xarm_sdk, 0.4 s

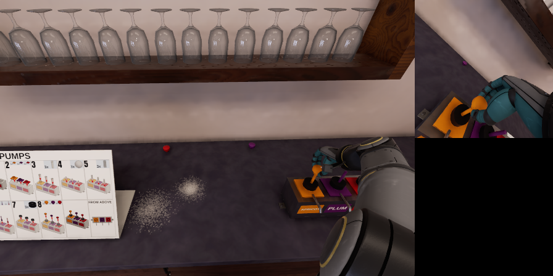R 420 -211 209, 9 0 -100, 99 -10 9, 26, tips 13 19 104, 18 58 105, 3 58 105. Base. Camera 25 155 662, 78 -3 -63, -4 -100 0
arm.set_servo_cartesian([419.6, -211.0, 208.6, 174.8, -0.8, 84.2])
arm.set_gripper_position(276)
arm.move_thumb(13.5, 19.2, 104.2)
arm.move_index(18.5, 57.7, 105.1)
arm.move_middle(3.3, 58.2, 105.1)
base.move(0.0, 0.0, 0.0)

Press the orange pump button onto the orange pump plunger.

arm.set_servo_cartesian([419.0, -211.0, 195.2, 174.8, -0.8, 84.2])
arm.set_gripper_position(108)
arm.move_thumb(16.2, 49.7, 92.3)
arm.move_index(17.2, 36.4, 97.6)
arm.move_middle(3.5, 46.8, 101.6)
